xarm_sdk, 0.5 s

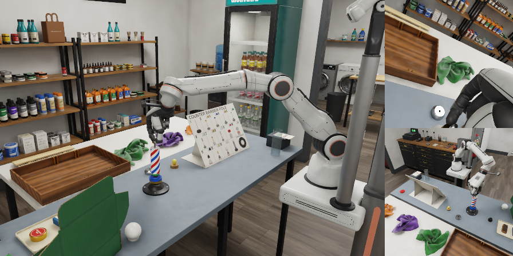R 656 468 232, 0 5 -100, 93 -37 -1, 5, tips 25 47 155, 26 83 157, 9 64 89, -14 62 79, -31 60 72. Base. Camera -285 1297 714, 62 -72 -32, -75 -66 1
arm.set_servo_cartesian([655.5, 467.6, 232.5, -179.2, -2.5, 68.4])
arm.set_gripper_position(33)
arm.move_thumb(25.0, 46.8, 155.1)
arm.move_index(25.6, 82.7, 157.0)
arm.move_middle(9.2, 64.0, 88.9)
arm.move_ring(-14.1, 61.8, 79.0)
arm.move_little(-31.4, 59.6, 71.7)
base.move(0.0, 0.0, 0.0)

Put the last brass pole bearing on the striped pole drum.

arm.set_servo_cartesian([653.9, 466.8, 188.6, -178.9, -2.0, 68.2])
arm.set_gripper_position(0)
arm.move_thumb(28.0, 76.8, 138.1)
arm.move_index(31.4, 55.5, 139.3)
arm.move_middle(9.2, 63.3, 89.5)
arm.move_ring(-14.4, 61.4, 79.3)
arm.move_little(-31.0, 59.5, 72.1)
